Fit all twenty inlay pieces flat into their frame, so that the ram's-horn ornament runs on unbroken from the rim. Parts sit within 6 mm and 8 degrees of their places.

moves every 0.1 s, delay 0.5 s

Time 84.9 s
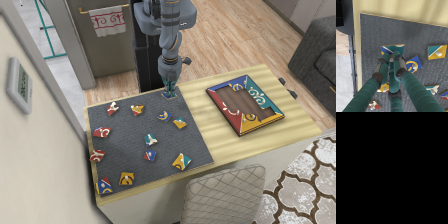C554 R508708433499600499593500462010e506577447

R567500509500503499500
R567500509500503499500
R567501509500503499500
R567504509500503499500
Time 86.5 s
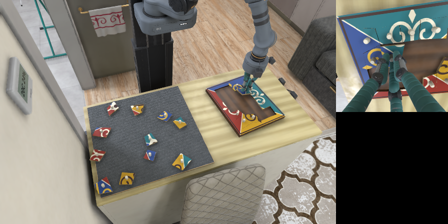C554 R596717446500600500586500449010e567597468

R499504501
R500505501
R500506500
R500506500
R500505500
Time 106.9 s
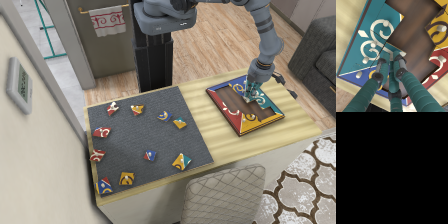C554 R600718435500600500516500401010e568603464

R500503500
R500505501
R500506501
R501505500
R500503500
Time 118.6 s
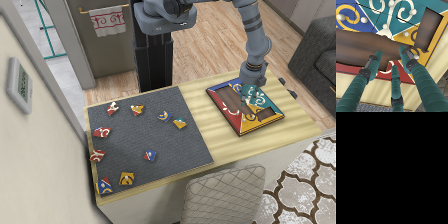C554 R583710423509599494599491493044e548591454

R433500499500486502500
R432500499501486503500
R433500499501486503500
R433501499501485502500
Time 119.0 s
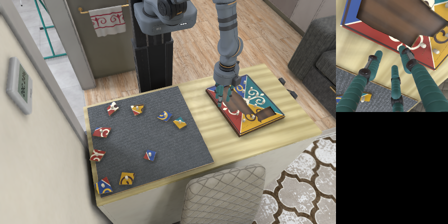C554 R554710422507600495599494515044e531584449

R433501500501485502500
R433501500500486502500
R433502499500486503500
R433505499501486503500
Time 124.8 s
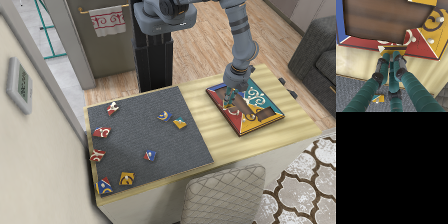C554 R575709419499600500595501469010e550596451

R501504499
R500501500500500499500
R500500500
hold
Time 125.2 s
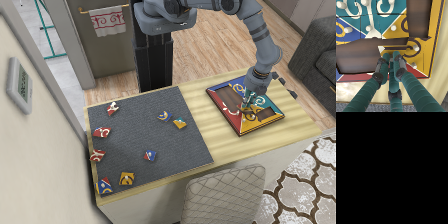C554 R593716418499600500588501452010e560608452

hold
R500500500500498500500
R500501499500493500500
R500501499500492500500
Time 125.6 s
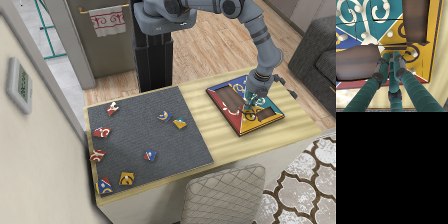C554 R594717418500600500587500451010e560609452

R500502500500494500500
R500503500
R500505500
R500506499
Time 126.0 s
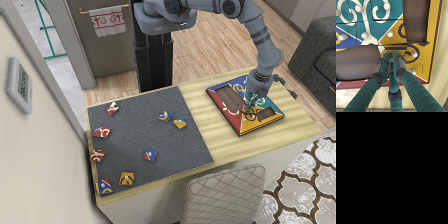C554 R594717418500600500590500456010e560609451

R500506499
R500505499
hold
hold
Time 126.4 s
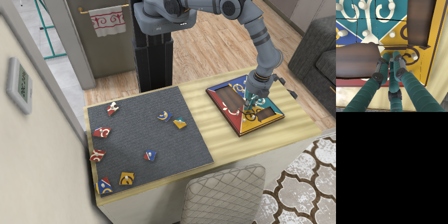C554 R594719418500600500592500460010e560610451

R500501500500500500510
R500501500500500500508
hold
hold
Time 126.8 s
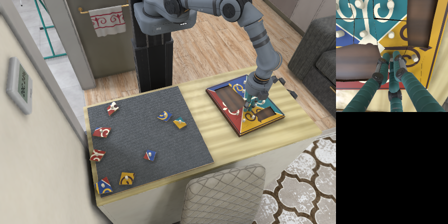C554 R594721417500600500592500460010e560611451

R500499500500500500506
R500498500
R500495500500500500511
R498489500
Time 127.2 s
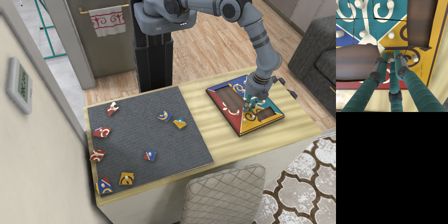C554 R594721417500600500592500460018e560611451

R494484500500499500516
R484481501500497500500
R472482501500495500500
R456486501500492500500
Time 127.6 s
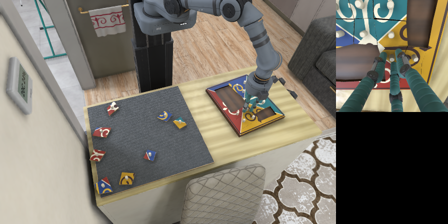C554 R594720417500600500592500460029e560611451

R443490501501490500500
R434495502501489501500
R431499502501489501500
R431500503501488501500
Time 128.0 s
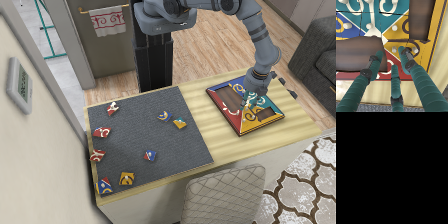C554 R587713418500600499593500464045e555602451

R431500503501488501500
R430500503500488501500
R430500502500489501500
R431500502501489501500
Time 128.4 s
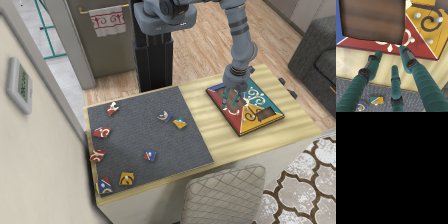C554 R560710418500600499598499480045e539590448

R431500502501488501500
R431501502501488501500
R430500502500488501500
R431500502500488500500
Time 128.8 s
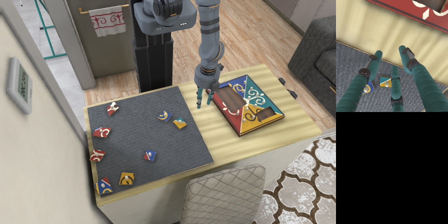C554 R531710419500600499600500497045e520583444

R431500503501488500500
R431500502501488501500
R430501502500488501500
R431502502500488501500
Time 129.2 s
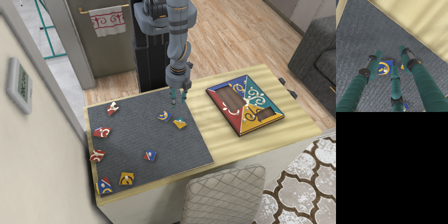C554 R501710420500600499599500515045e497581441

R431504502500488501500
R432506502500488501500
R436508502500489500500
R447508502500491500500
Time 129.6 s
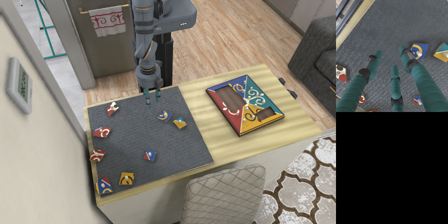C554 R471710421500600500595500532045e473581441

R459507501500493501500
R476504500500495501500
R489502500
hold
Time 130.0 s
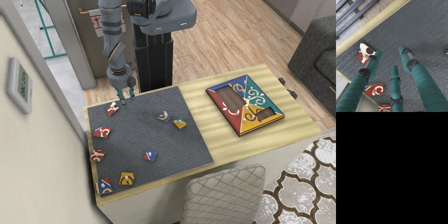C554 R442713422501600500588499548045e450585443

R499500500499500501500
hold
hold
R500504500500500500491
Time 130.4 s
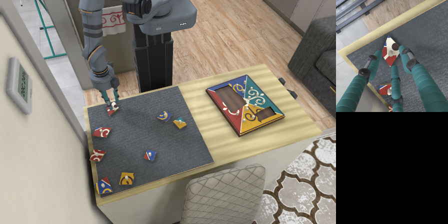C554 R430715422501600501584499554045e441588444

R500508500501500500481
R500512500
R500514500500500500477
R500512500
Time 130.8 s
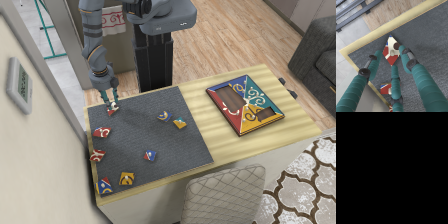C554 R430715422500600500584500554045e441587445

R500508500
hold
hold
R500500500
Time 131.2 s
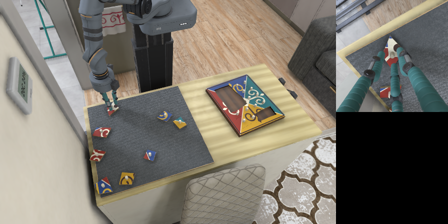C554 R430719422500600501584499555024e440591442

R500500500500500500483
hold
R500500500
hold
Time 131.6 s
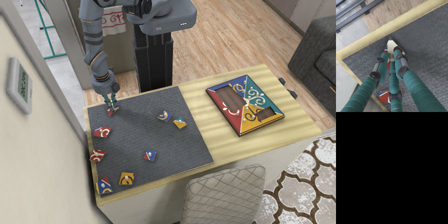C554 R430721422500600500584500554017e440593441

hold
hold
hold
hold
R500497500
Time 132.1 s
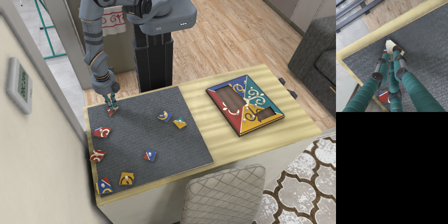C554 R430721422500600500584500554011e440593441

R500494500
R501487500
R504481501
R514478501500501500500
R526478501500502500500
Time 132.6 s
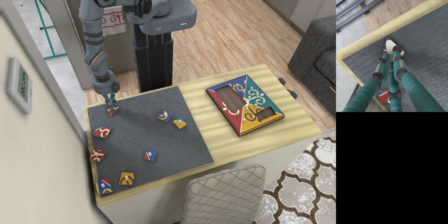C554 R430721422500600500584500554010e440592441

R542482501500502500500
R554488502501503500500e538486501
R561494502501504500500
R564498503500504500500
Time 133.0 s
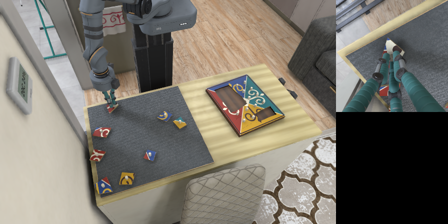C554 R432714422500600500584500554010e443586445

R566500503500504499500
R566501503500504499500
R565500502500504499500
R565500503500504499500
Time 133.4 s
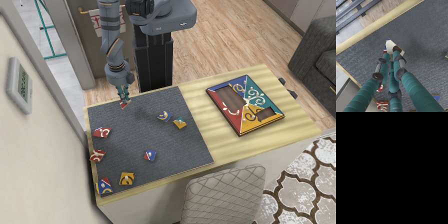C554 R454708423499600500587501550010e459580445

R566500503500504500500
R566500503500504500500
R565500502500504499500
R565500502500504499500
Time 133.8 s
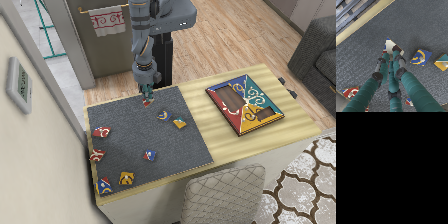C554 R482708424500600500589501545010e482578443

R565500503500503499500
R566500503500503499500
R566500503500504499500
R566500502500504499500
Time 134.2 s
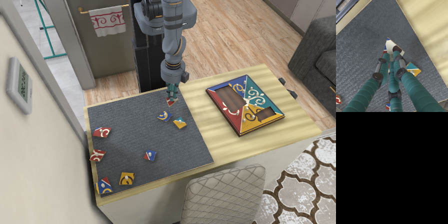C554 R510708425499600500592501539010e504579445

R565500502500504499500
R564501502500504499500
R565504503499504499500
R564507503499503499500
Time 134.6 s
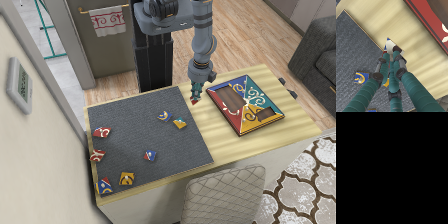C554 R538708427499600500594501534010e524582449

R558511502499503499500
R547515501500503499500
R531516500
R517514499499501499500
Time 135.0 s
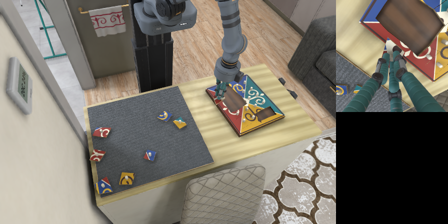C554 R570709428499600500596501528010e543588454

R507509499
R502504500
hold
hold
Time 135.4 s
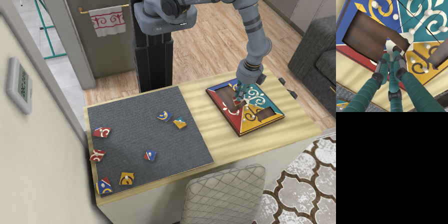C554 R587715429499600501597501525010e556599456

hold
hold
R500501500
R500503500
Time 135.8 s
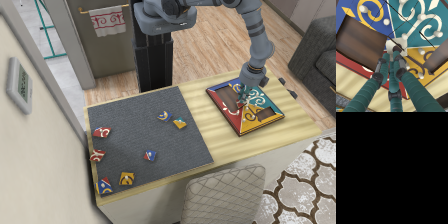C554 R589717429500600499597500524010e558601456

R500505499
R500506499
R500506500
R500505500
R500505500
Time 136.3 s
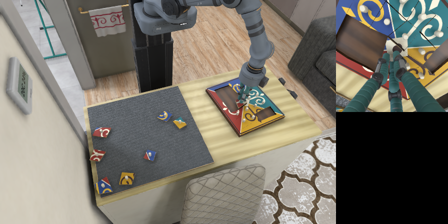C554 R589718429500600499597500524010e558601456

hold
hold
R500502500501501500510
R500502500501501500508
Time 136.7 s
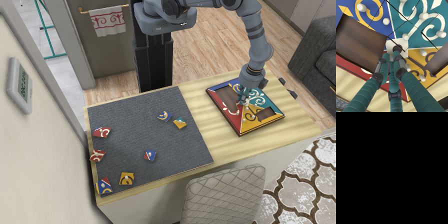C554 R589720429500600499597500524010e559603455

R500501500500500500500
hold
R500498500500500500506
R500496500500500500500
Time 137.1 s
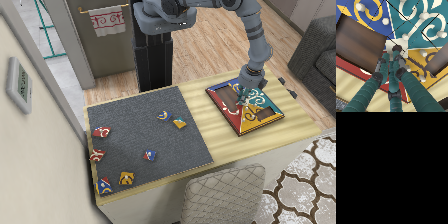C554 R589721429500600500597500523014e559603455

R500490500500500500511
R500481500
R500475500500500500516
R499479501
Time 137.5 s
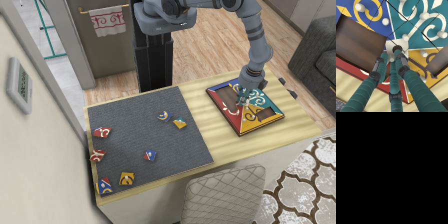C554 R589721429500600500597500524019e559603455

R500487500
hold
R500499500
hold
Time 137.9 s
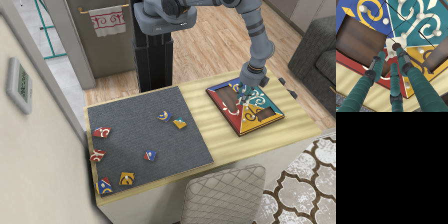C554 R589713428500600500597500524034e557598456

R500500500
B500499500
B500493500
B500483500
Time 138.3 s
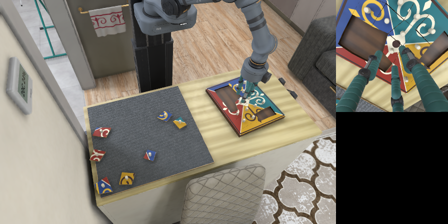C554 R589710429500600500597500524044e556596457

B500471500
B500461500
B500451501
B500444501
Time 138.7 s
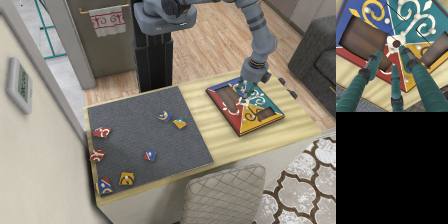C554 R588710428500600500597500524044e555596457

B500438501
B500434501
B500433501
B499434501
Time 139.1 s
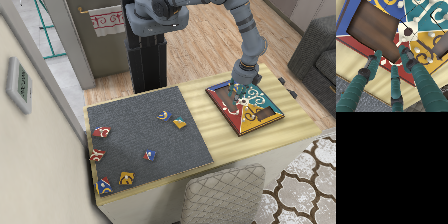C554 R573710423500600500597500524044e540596452

B499437500
B500441500
B500447501
B500455501
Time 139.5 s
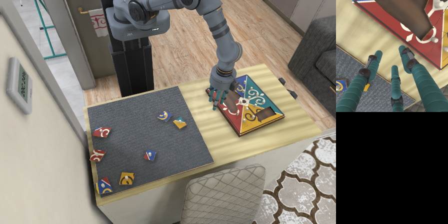C554 R543710414500600500597500524044e514596443

B500465500
B500476500
B500488500
hold
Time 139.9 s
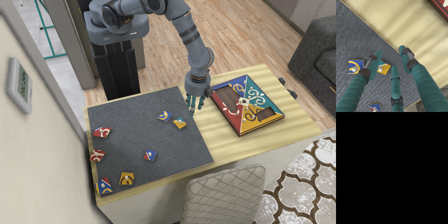C554 R522710407500600500597500524044e490596435

hold
R499500498500499500500 B500500500
R493500494500498500500
R483500484499494500500
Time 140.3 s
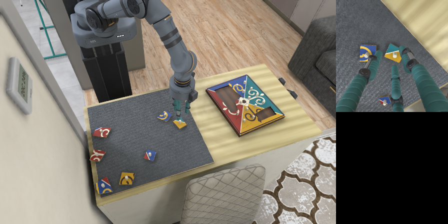C554 R512710403500600500597500524044e479596432

R475500474498490501500
R465500463497485502500
R457500456497482502500
R451500451497480503500
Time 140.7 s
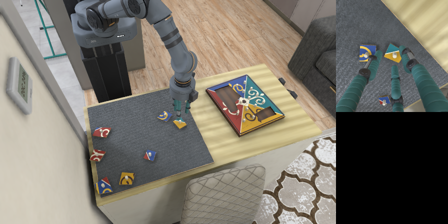C554 R511710403500600500597500526044e478596431

R450500449497480503500
R451500451497480503500
R451500451497480504500
R451500450497479504500
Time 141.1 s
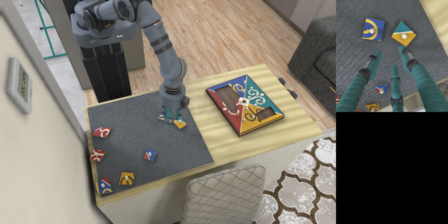C554 R497710388498600496589503545044e469596423

R451501449497479504500
R451502450497480505500
R451503451497480505500
R452504451497480505500
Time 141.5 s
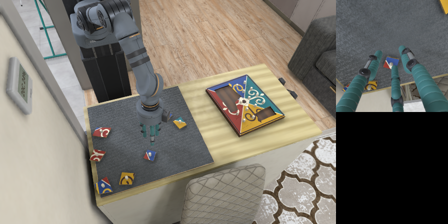C554 R476710367496600491572509569044e456599412

R454506453498481505500
R461506460498483505500
R471506469498487503500
R483503480498492502500
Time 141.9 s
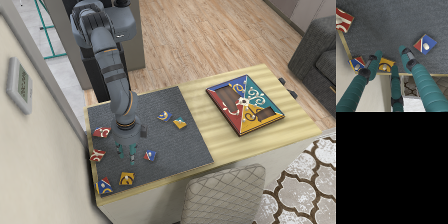C554 R454711345492599486547516587044e442607402

R492501490498496501500
R498500495
hold
hold
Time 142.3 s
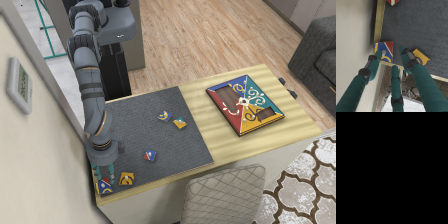C554 R437713328490598483523519595044e432621395

hold
R501504500500500500492
R501508501500500500482
R500513500
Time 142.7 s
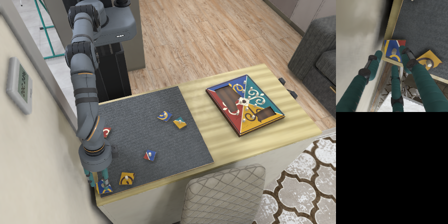C554 R435714325490598481520521596044e431624394

R500514500500500500476
R500512500
R500507500
R500504500
hold
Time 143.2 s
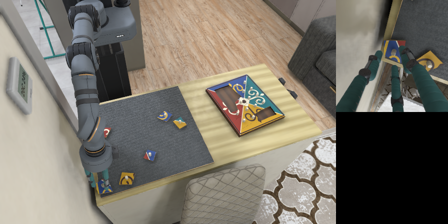C554 R435716325490598481520521596038e431626394

hold
R500500500500500500483
hold
hold
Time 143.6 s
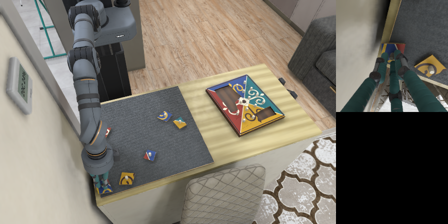C554 R435720325490598481520521596017e431628394

hold
hold
hold
hold
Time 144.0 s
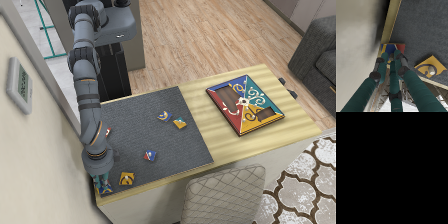C554 R435721325490598481520521596013e431629394

R500500500
hold
hold
R500495500
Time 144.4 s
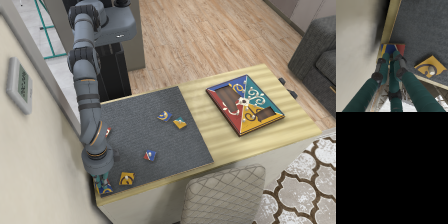C554 R435721325490598481520521596011e431628394

R500489500
R500479500
R500471500
R500474500
R500484501
R500494500
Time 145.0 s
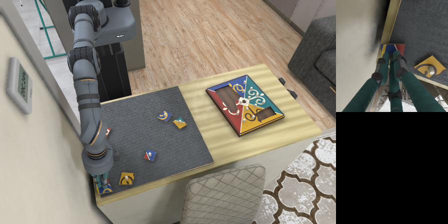C554 R435719325490598481520521596011e431626394

hold
hold
hold
hold
